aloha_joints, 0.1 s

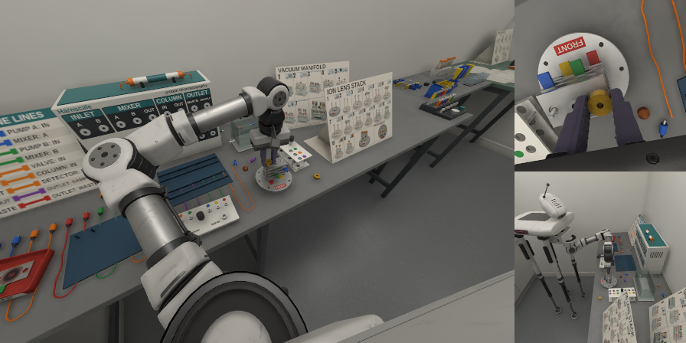R joints -34 101 76 110 74 99 99, 656 -172 114, 0 0 -100, -6 100 0, 23. Torso joints 613. Base. Camera 247 -21 506, 68 -18 -71, -26 -96 0
[-0.596, 1.768, 1.329, 1.915, 1.300, 1.723, 1.721, 0.21, 0.613, 0.000, 0.000, 0.000]

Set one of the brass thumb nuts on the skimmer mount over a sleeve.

[-0.595, 1.770, 1.329, 1.913, 1.297, 1.724, 2.228, 0.00, 0.611, 0.000, 0.000, 0.000]
